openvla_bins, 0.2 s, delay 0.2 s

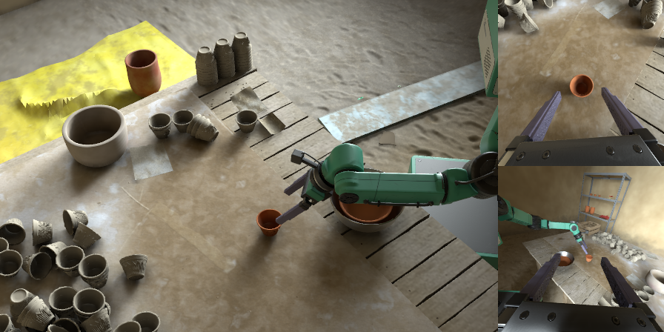R 271 -459 1572, -23 86 -45, -97 -18 14, 80. L 88 94 1472, -53 44 72, 26 -73 64, 80. Camera 1250, -4 -69 -72

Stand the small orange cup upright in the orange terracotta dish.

128 128 128 128 128 128 255 127 129 129 128 127 129 255
